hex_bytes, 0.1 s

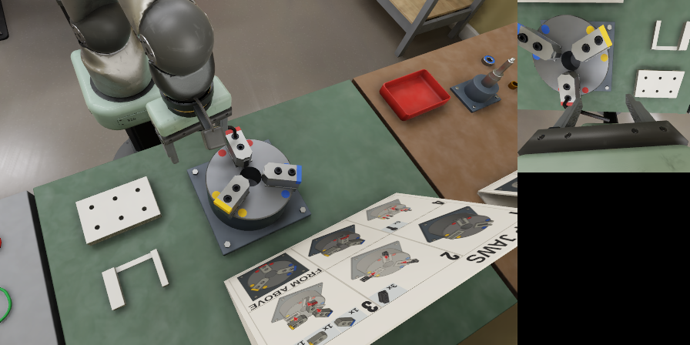R -64 467 279, 1 100 0, -84 1 -54, 80. Base. Camera 618, 8 89 44, 100 -9 0

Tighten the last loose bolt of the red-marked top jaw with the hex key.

79176C8018028067D6455800800800
